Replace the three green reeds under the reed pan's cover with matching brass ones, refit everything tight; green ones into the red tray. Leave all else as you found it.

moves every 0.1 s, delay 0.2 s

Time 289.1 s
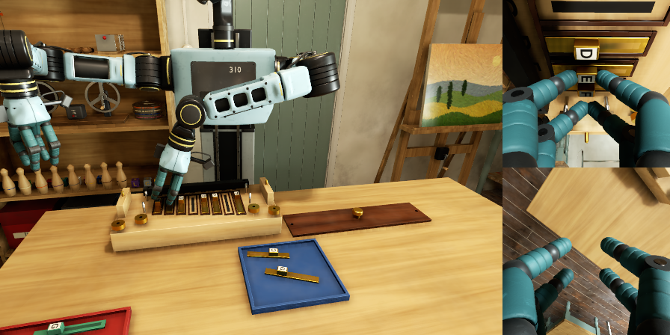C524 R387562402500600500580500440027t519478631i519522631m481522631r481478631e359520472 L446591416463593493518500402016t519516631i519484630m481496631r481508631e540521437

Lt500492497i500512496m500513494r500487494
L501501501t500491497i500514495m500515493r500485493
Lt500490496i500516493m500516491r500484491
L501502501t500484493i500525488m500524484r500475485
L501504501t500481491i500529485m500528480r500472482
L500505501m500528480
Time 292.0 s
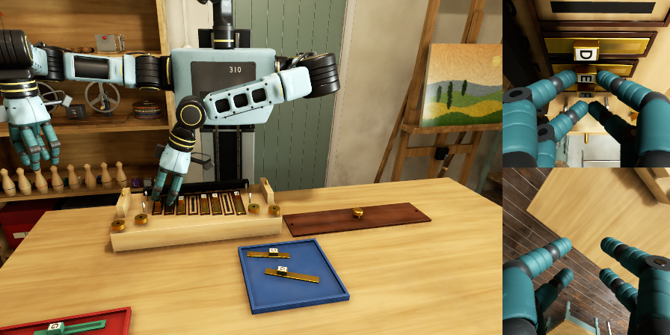C524 R387562402500600500580500440027t519478631i519522631m481522631r481478631e359520473 L446591416463593493518500402019t518517630i519482631m481495631r481510631e540522437

L502483501t500502501i500498500r500509500
L503478501500499500500r500505500
L507479497500497500500
L512484492500494500500m500498500e508489502
L525490482500488500500
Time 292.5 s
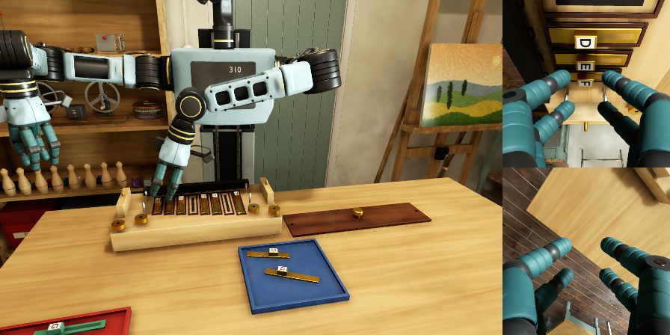C524 R387562402500600500580500440027t519478631i519522631m481522631r481478631e359520472 L447585415463593493519500402029t518522631i519478631m481479631r481521631e540520437

L537493473500482500500
L548495465500477500500
L554497461500474500500
L557499459500473500500
L557500458500473500500
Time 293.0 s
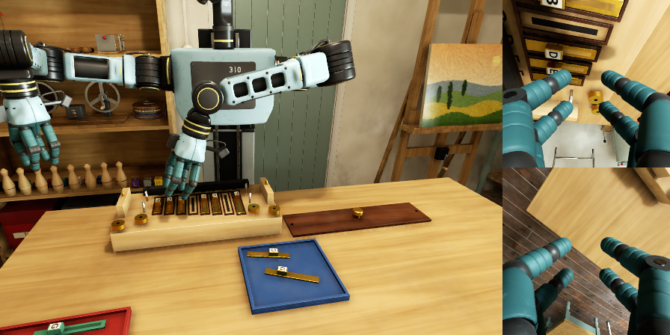C524 R387562402500600500580500440027t519478631i519522631m481522631r481478631e359520472 L459581406465592485539500408028t518522631i519478631m481478631r481522631e548515438

L557501457500473499500
L557502457500473499500
L556506458500473499500
L556511459500473500500e513503504
L555515459500473500500
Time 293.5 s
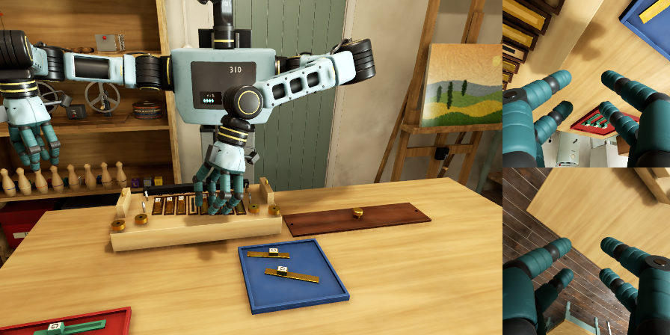C524 R387562402500600500580500440027t519478631i519522631m481522631r481478631e359520473 L483582388473593474571500430028t518522631i519478631m481478631r481522631e561515442

L555517459499473500500
L553518460499474499500
L550517463499476499500
L541514470500481499500
L529510479500486500500
